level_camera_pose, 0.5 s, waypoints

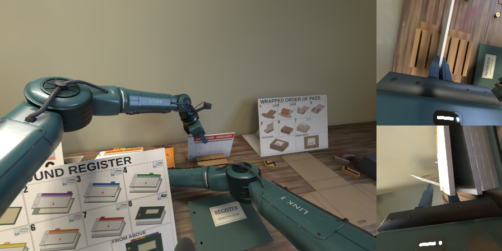R -310 442 363, -92 13 37, 14 99 0, 32. L 73 356 441, 49 87 8, 15 0 -99, 5. Base. Camera 494, 0 54 84, 100 0 0
R422611341408513537514599500032 L518589360549587508515500401005 B500500500

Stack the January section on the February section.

R432610335408513537514599500032 L518574360549587507515500401000
